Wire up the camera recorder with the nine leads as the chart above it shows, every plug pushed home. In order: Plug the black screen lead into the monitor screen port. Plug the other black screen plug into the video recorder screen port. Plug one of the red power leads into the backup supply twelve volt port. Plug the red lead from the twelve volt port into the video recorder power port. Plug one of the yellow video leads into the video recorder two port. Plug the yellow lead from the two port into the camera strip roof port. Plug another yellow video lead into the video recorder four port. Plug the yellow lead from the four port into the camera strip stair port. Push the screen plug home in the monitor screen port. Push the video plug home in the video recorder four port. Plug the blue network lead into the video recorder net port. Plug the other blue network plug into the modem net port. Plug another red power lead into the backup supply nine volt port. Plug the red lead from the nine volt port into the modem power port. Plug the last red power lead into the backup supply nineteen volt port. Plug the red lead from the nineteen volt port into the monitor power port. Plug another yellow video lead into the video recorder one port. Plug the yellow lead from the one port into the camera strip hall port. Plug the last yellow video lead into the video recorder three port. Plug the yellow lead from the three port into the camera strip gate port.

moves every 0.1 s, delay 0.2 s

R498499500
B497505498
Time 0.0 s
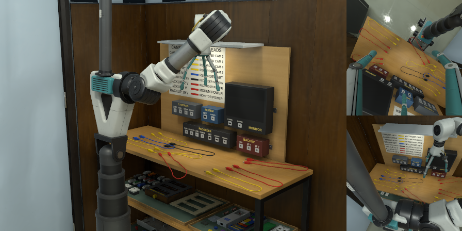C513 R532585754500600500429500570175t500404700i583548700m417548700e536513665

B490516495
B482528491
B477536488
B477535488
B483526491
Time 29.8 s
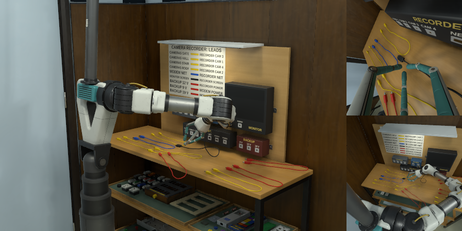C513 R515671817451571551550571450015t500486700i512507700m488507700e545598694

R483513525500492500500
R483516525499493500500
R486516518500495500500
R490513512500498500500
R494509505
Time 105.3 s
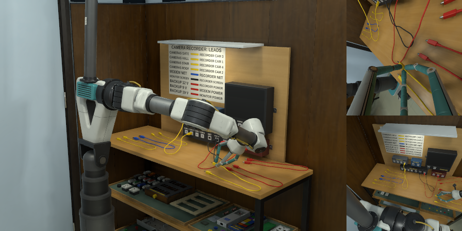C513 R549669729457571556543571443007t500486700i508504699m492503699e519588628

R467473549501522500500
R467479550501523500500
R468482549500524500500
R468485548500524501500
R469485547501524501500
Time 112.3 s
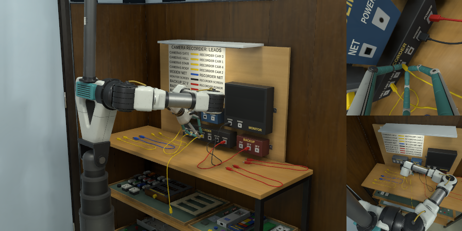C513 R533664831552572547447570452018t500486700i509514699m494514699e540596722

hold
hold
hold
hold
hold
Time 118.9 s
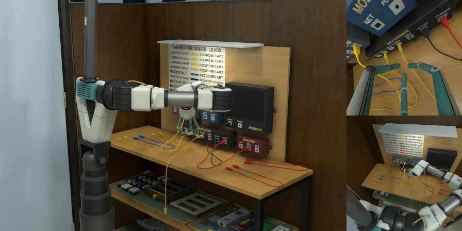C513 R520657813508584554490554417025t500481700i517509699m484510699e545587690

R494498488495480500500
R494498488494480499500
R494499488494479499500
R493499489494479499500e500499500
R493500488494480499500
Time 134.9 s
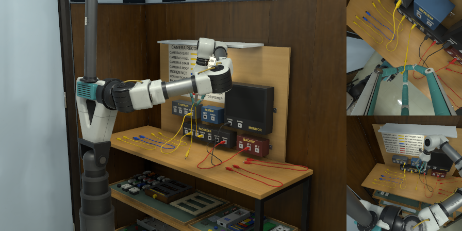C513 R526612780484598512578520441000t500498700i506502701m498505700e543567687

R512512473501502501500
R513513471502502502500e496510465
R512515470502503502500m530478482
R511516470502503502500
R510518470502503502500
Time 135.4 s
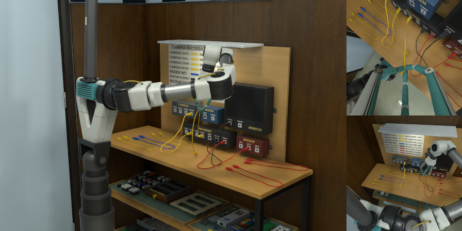C513 R531618771482597515576523440000t500498700i506502701m499505700e542571676

R508520471502503503500
R507521471503504503500
R506522471503504503500
R506524472503504503500
R504525472502504503500
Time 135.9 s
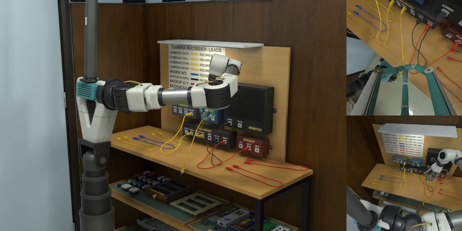C513 R536629759479596520572529437000t500496701i506501701m499504699e538578658

R503526473502504503500
R502527474502504503500m529480482
R502528475503504503500
R501529476502504503500
R501530477502503502500
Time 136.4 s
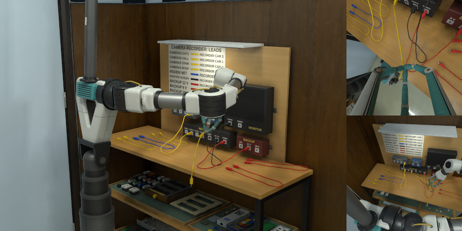C513 R537640751476594525567535434000t500496701i506500700m500503699e533583648

R500531478502503502500
R500532479502503502500i465485481
R499532481502503502500m522480485
R499532482502503502500
R498530482m515481488
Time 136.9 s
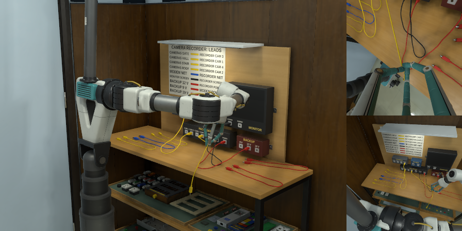C513 R538656743473592530562540433005t500501699i508491699m513503695e526586637

R498528482501502501500
R498525484500501501500
R499523484
R499520484
R499516485
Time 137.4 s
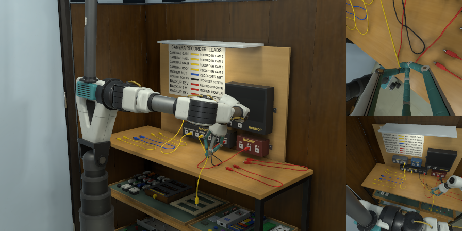C513 R538667740473591532560542432012t500504698i505485697m518499693e524588634

R498511486
hold
Ri466502485
hold
hold
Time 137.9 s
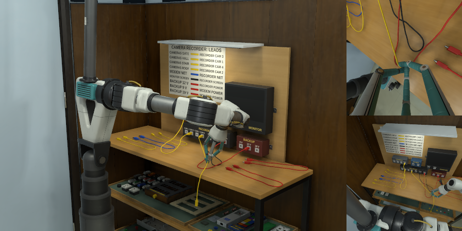C513 R538672739473591532559542432017t500505697i506481697m520497691e523588633

hold
R499501490
R499500495
R498498503
R497496512
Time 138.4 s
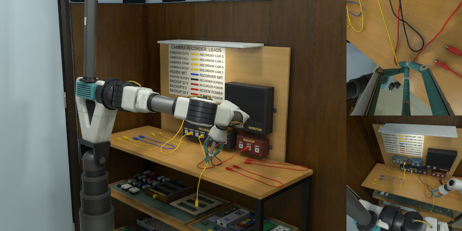C513 R538672739473591532559542431017t500505697i505481696m520497691e523588634

R497495519m507487492
R497494524e514500519
R497494527i473500488e515500522
R496494526t500516492e513498519
R496495522
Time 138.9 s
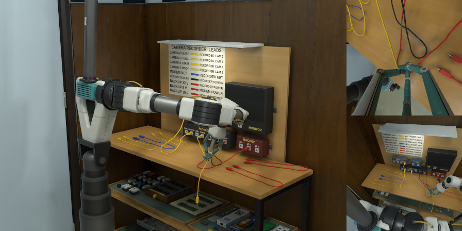C513 R537670747472591532559542431019t500511695i496485693m522500691e529589641

R497496514
Rm505484493
hold
hold
hold
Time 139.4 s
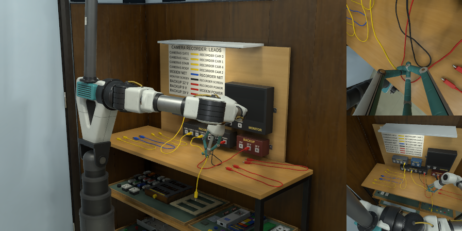C513 R536669753472591532559542432022t500513694i494484693m523500690e532589646

Rt500512494
hold
hold
R495498503
R492497507
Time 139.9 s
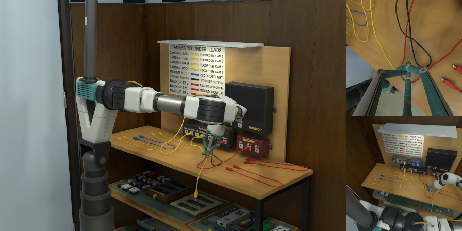C513 R536669753472591532559542432023t500513694i493484693m523500689e532589646

R487496512
R484496515
R481496518
R478495520
R476494523500501499500
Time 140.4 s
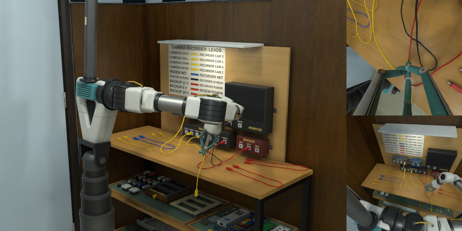C513 R532668757472591532559542432023t500513694i493484693m524500689e533589648

R474494525
R473493526500502499500
R473493527499502500500
R473492527499502500500
R473491527499502500500e510496525
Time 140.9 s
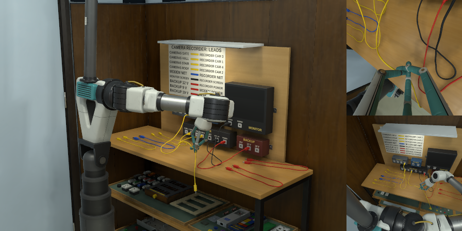C513 R522666768474591532559541430024t500514694i493484692m524500689e537589655

R473491527500503499500
R474490527500503499500
R475489527
R476486527499502500500
R479483526499503499500
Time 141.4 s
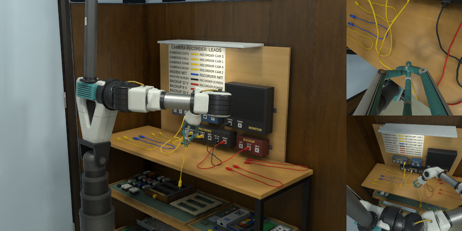C513 R510662781476592532556540428024t500514694i492484692m524500689e542587671

R481478525
R486473523500502499500
R491469519500502500500e502486518
R497467516499503500500e501483514
R502464512
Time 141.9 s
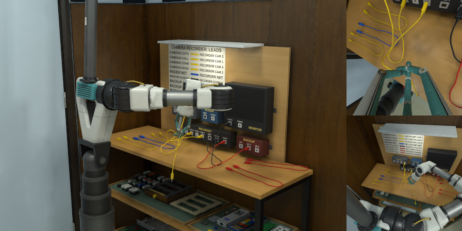C513 R503653792478592532554539425025t500514694i492484692m524500689e544583684

R504464511499502499500
R506464510500502499500
R507465509500502499500
R508466508
R508469507499501500500
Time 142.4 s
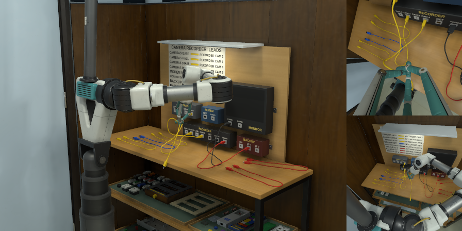C513 R505639796479593532552538423025t500514694i492484692m524500689e544577688

R507473506
R506477505
R505481504
R504485503
R502488502
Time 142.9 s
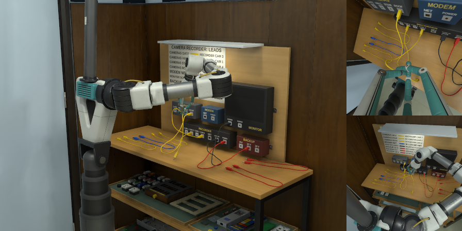C513 R509626799480593531551537422025t500514694i492484692m524500689e544571691

R501492502
hold
hold
R498499500
hold
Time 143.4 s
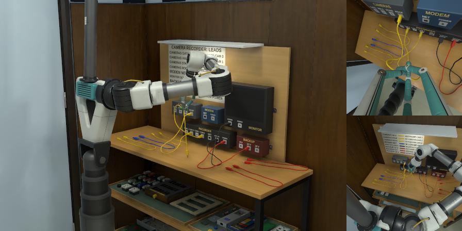C513 R510623800480593531551537422025t500514694i492484692m524500689e544570692

hold
R496499502
R492499506e500498502
R488499509e500497508
R485499512e499496511
R483499514
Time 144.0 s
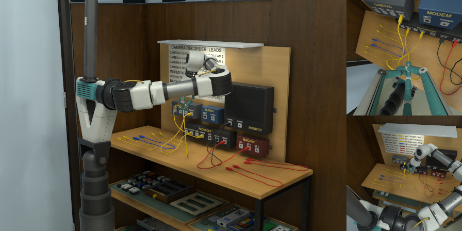C513 R508623801480593531551537422025t500514694i492484692m524500689e544569694

R480498516
R480500516
R483500516
R485499513
R487498509
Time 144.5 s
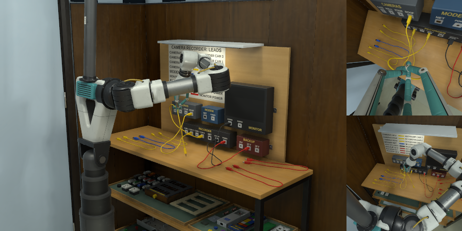C513 R501623808480593531551537422025t500514694i492484692m524500689e543568702

R493498502
R501498495
R508498487
R513497481
R516497476
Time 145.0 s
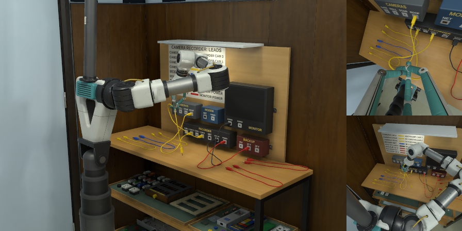C513 R499623809480593531551537422025t500514694i492484692m524500689e543567704

R518497474
R519498472500499500500
R520500471e500507465
R520502471500498500500e498507463
R521504471
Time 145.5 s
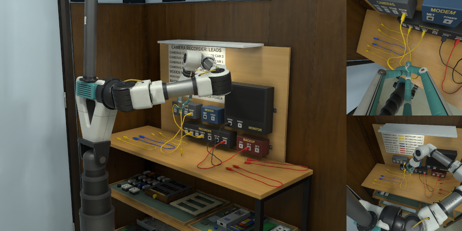C513 R508623797479593532551538423025t500514694i492484692m524500689e544570689

R520504472501498500500
R519508472
R520510473500498501500
R520512473500498501500
R518514473
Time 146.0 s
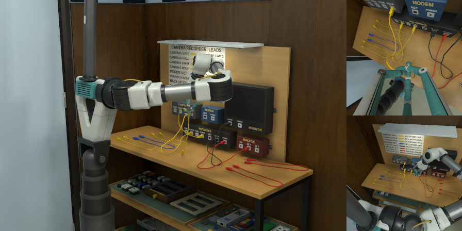C513 R518626784478592532553539425025t500514694i492484692m524500689e542574674

R517517474500498500500
R516519475
R515521476501498500500
R514522477
R513524478501498500500
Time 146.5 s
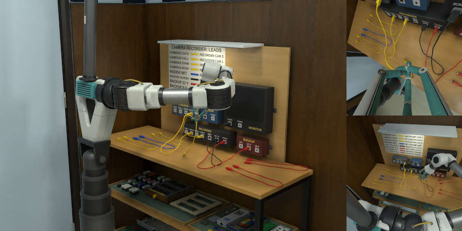C513 R526634773476592532555540426025t500514694i492484692m524500689e539580662

R512525479
R511527479500498500500
R510527480
R508528481501499500500
R507529482501499501500
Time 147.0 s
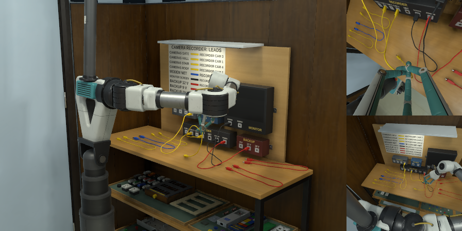C513 R532646763475591532556541428025t500514694i492484692m524500689e535584652

R507530483
R506530484500499500500
R505530486
R503527489
R502523491
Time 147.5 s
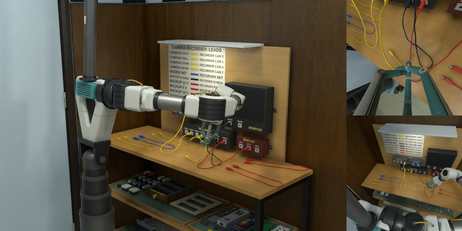C513 R536659756474591533557542429025t500514694i492484692m524500689e532587646

R501518494
R501514495
R500509497
hold
hold
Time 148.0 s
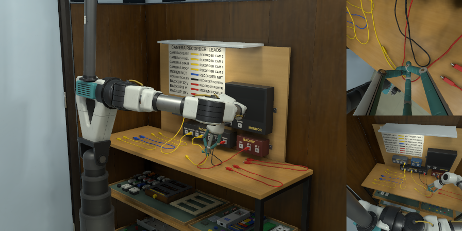C513 R537667753474591533557542429025t500514694i492484692m524500689e531589645

hold
R500501502i481499491m505487495
R502504503t500502498i489504496m497492499
R504507504t500478504i511517504m475504507
R504508504t500465505i531528507m455516510
R505507504t500456507i535532508m452518511
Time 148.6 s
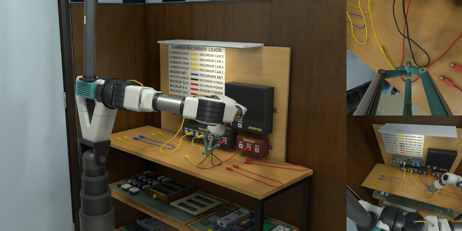C513 R538669753474591533557542429024t500513693i493483692m524500689e531589645

R504506504t500460505i529532505m462512508
R502504503t500486501i510510501m486503501
Rt500499500i500502500
Rt500504500i496498500
hold
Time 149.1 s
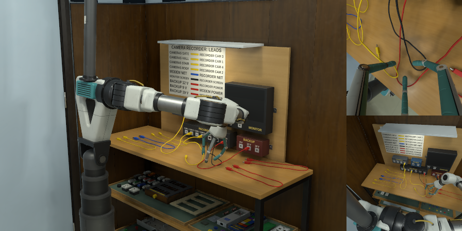C513 R540673755474591533557542429054t500465699i530518700m474516699e532590647

hold
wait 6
R495497503497505498500
R492495505493511497500
R489494506490515495500
R489495506489517495500
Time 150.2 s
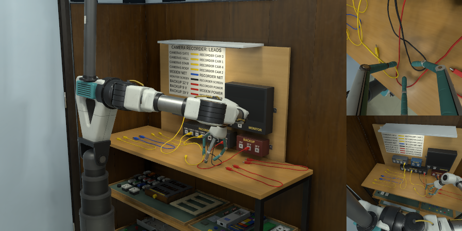C513 R539673755476592532555540427050t500469699i527516700m473516699e533590648

R490495506489517494500
R490495506489517494500
R490495506489517494500
R489496507490517495500
R489497509493518497500
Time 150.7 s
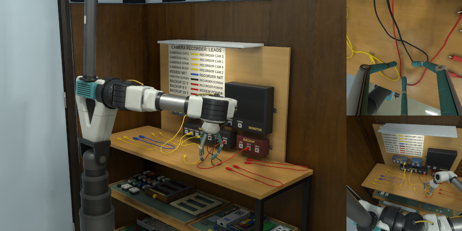C513 R537671757489597522539524411050t500469699i527516700m473516699e536589653

R489499511497519498500
R489502511500521499500
R489503510501521500500e503498506
R490504509502522500500e502498506
R491504509502521500500e502499506
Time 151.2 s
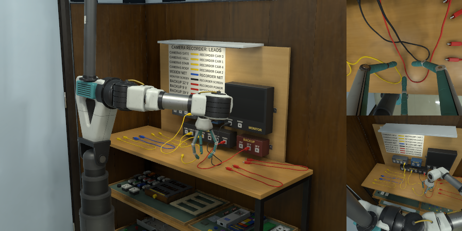C513 R533671761499599515509515402050t500469699i527516700m473516699e539588663

R490506510502521500500e502504508
R490508510501519500500
R491508510501513500500
R492506509
R495504506
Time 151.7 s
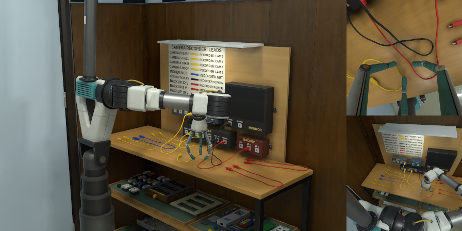C513 R530674765504599517480517403050t500469699i527516700m473516699e541589666

R496502503500501500500
hold
hold
hold
hold
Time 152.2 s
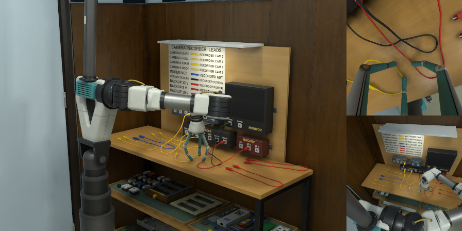C513 R528676767505598517474517405050t500469699i527516700m473516699e541590669

hold
hold
hold
hold
hold
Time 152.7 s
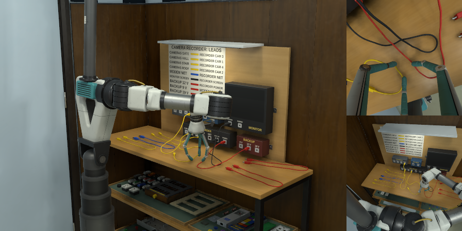C513 R528676767505598517474517405050t500469699i527516700m473516699e541590669

hold
hold
hold
hold
Rt500505500i496498500m494503500
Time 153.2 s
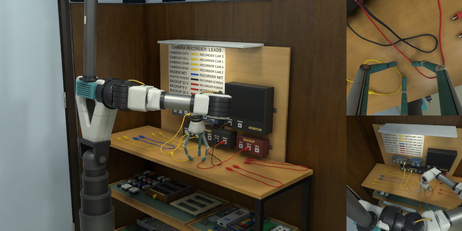C513 R528676767505598517474517405050t500469699i527516700m473516699e541590669

Rt500507500i494496500m486508502
Ri495497500m486508501
Rm485508501
Rm486508500
Rm487508499
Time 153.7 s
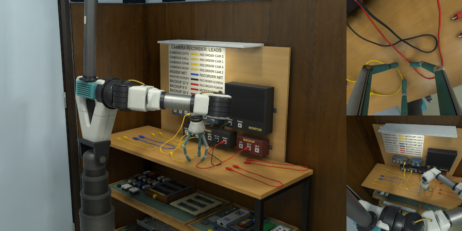C513 R528676767505598517474517405051t500476699i522513700m459523701e541590669

hold
hold
hold
Rm499500500
R499498502499503500500
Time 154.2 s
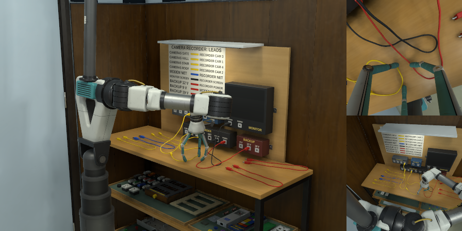C513 R528676767505598517474517405063t500476699i521512700m444532700e541590669

R499497505498509501500
R499497508497514502500
R499497508496517502500
R498498508496518502500
R498498508495519502500
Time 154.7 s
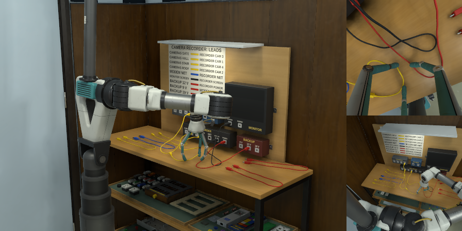C513 R528676769505599514464515408063t500476699i521512700m444532700e542590674

R498499509495519502500
R499499509495518502500
R499500508496515502500
R499502505498509501500
R499504502
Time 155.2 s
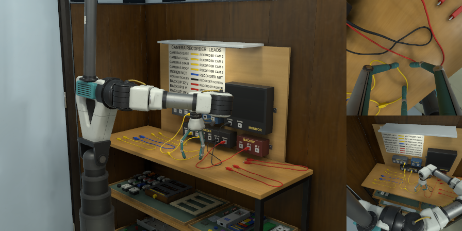C513 R528676771504600506441507420063t500476699i521512700m444532700e544590682

R499505500
R498504500
hold
R499501500
hold
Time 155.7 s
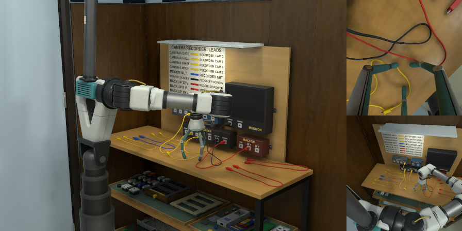C513 R528678772504600504434505425063t500476699i521512700m444532700e544592684

hold
hold
hold
Rm501500499
hold
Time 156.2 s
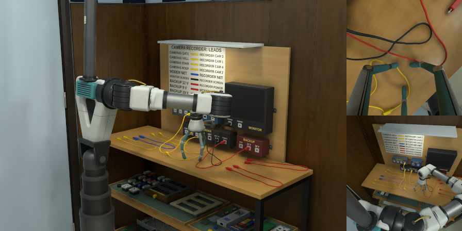C513 R528678772503600504435505425063t500476699i521512700m443532700e544592684

R498500500
R498501500
Rm499500501
Rm498501502
Ri499500500
Rm497502502
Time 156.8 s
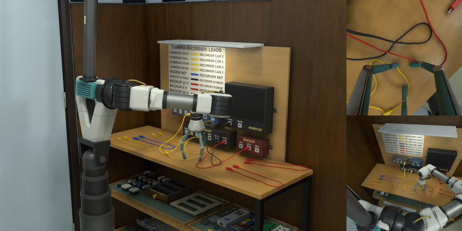C513 R528678772504600504435505425062t500476699i521512699m445532699e544592684

Rm495503501
Ri490494500m497502500
Ri487492498m512493499
Ri487492498m519489500
Ri488493497
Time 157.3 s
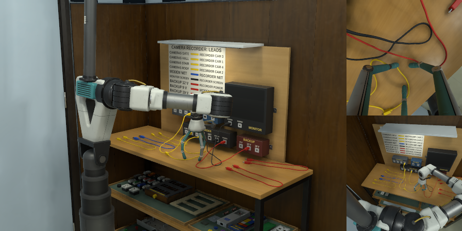C513 R528678772503600504435505425055t500476699i512507699m445532700e544592684

Rm513493500
Rm509495500
Rm510494499
Rm510494499
Rm511494499
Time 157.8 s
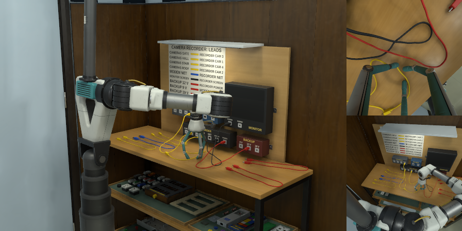C513 R528678772503600504435505425033t500476699i501500696m463521700e544592684

Rm509495499
Rm510494498
Rm510494498
Rm509495498
hold
